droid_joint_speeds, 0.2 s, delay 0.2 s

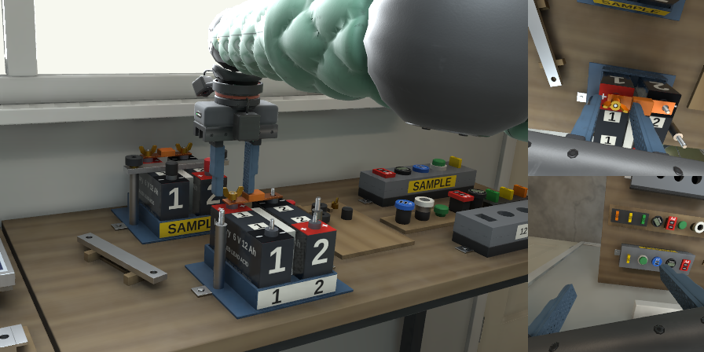R joints 119 59 -99 114 -70 99 -124, 661 -301 344, 0 0 -100, 0 100 0, 110. L joints 104 59 -106 98 97 -84 -167, 798 408 132, 0 0 -100, -42 -91 0, 38. Torso joints 572. Base. Camera 250 1044 400, 59 -76 -29, -78 -63 6

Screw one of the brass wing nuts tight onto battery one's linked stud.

[0.00, 0.00, 0.00, 0.00, 0.01, 0.01, 0.00, 0.00, 0.05, -0.01, -0.06, 0.00, 0.03, 0.03, 2.07, 0.65, -0.005, 0.000, 0.000, 0.00]
